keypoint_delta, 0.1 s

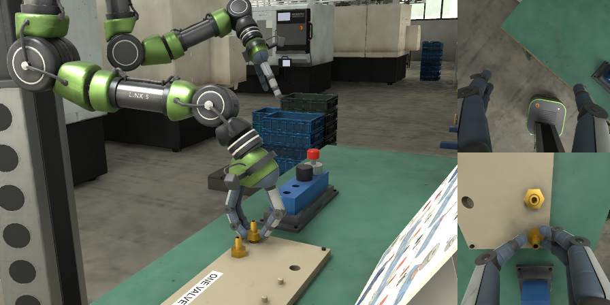R 37 358 781, 0 100 0, -89 0 45, 19, tips 0 -19 145, 12 17 147, -12 17 147. L 122 178 1344, 37 93 7, 9 4 -100, 126, tips 0 75 145, 12 -74 147, -12 -74 147. Base. Camera 397, -1 26 97, 100 3 0

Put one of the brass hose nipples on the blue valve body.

R504471506488499508513499493t500509497i500493497m500492497 L500500500 B500500500
